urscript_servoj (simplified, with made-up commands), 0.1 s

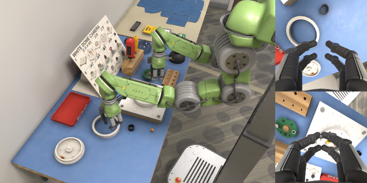R joints -34 -1 41 75 114 154 15, 434 41 137, 0 0 -100, -68 73 0, 1, tips 18 -8 146, 18 8 147, -18 7 146, -18 -7 146. L joints 30 -16 70 51 49 -134 3, 441 406 130, 0 0 -100, -96 28 0, 19, tips 18 18 146, 18 -18 146, -18 -18 146, -18 18 146. Torso joints 830. Base. Camera -27 900 1042, 38 -57 -72, -82 -57 2
right: servoj([-0.5930, -0.0133, 0.7074, 1.3168, 1.9959, 2.6937, 0.2696])
right: rq_move(254)
right: set_thumb([0.018, -0.008, 0.146])
right: set_index([0.018, 0.008, 0.147])
right: set_middle([-0.018, 0.007, 0.146])
right: set_ring([-0.018, -0.007, 0.146])
left: servoj([0.5237, -0.2800, 1.2284, 0.8936, 0.8624, -2.3317, 0.0591])
left: rq_move(216)
left: set_thumb([0.018, 0.018, 0.146])
left: set_index([0.018, -0.018, 0.146])
left: set_middle([-0.018, -0.018, 0.146])
left: set_ring([-0.018, 0.018, 0.146])
set_torso([0.830])
set_base([0.000, 0.000, 0.0000])

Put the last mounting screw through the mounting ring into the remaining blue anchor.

right: servoj([-0.6545, 0.0629, 0.6078, 1.3144, 2.0566, 2.6256, 0.3586])
right: rq_move(255)
right: set_thumb([0.018, -0.006, 0.146])
right: set_index([0.018, 0.005, 0.146])
right: set_middle([-0.018, 0.005, 0.145])
right: set_ring([-0.018, -0.005, 0.145])
left: servoj([0.5241, -0.2795, 1.2283, 0.8929, 0.8633, -2.3318, 0.0590])
left: rq_move(215)
left: set_index([0.018, -0.019, 0.147])
left: set_middle([-0.018, -0.017, 0.146])
left: set_ring([-0.018, 0.019, 0.146])
